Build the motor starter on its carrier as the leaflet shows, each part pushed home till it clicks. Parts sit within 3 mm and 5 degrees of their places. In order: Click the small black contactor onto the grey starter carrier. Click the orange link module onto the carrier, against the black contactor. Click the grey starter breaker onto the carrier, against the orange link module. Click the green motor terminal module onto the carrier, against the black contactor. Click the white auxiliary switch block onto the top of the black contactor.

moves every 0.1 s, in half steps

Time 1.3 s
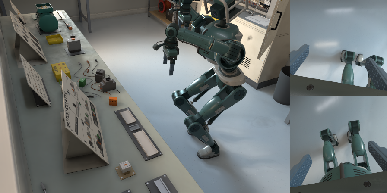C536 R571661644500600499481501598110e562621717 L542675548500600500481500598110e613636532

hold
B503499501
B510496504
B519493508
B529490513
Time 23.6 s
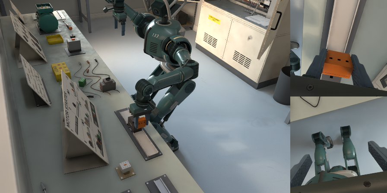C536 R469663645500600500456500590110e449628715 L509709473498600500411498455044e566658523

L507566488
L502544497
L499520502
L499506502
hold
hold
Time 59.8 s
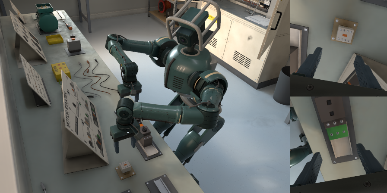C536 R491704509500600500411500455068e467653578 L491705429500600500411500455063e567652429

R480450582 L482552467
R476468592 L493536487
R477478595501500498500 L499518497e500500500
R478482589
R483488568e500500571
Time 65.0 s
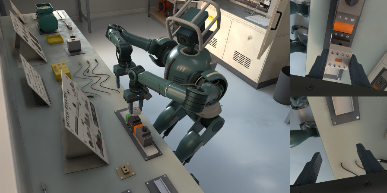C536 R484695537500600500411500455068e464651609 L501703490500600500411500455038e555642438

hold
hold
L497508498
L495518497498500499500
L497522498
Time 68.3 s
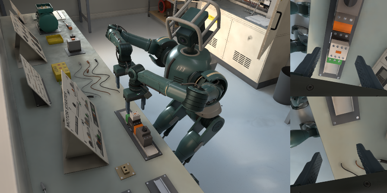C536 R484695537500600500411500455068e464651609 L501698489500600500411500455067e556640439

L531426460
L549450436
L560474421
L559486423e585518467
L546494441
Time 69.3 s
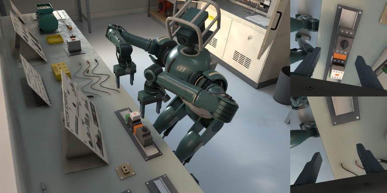C536 R484695537500600500411500455068e464651609 L518687467500600500411500455067e581643429

hold
hold
hold
hold
hold
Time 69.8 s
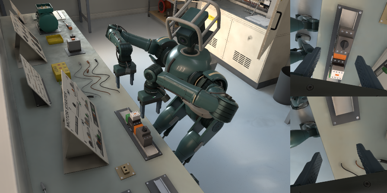C536 R484695537500600500411500455068e464651609 L518687467500600500411500455067e581643429

hold
hold
hold
hold
hold
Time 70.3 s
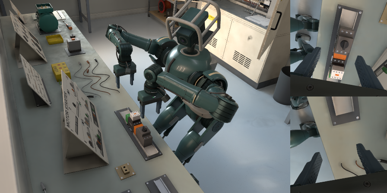C536 R484695537500600500411500455068e464651609 L518687467500600500411500455067e581643429

done
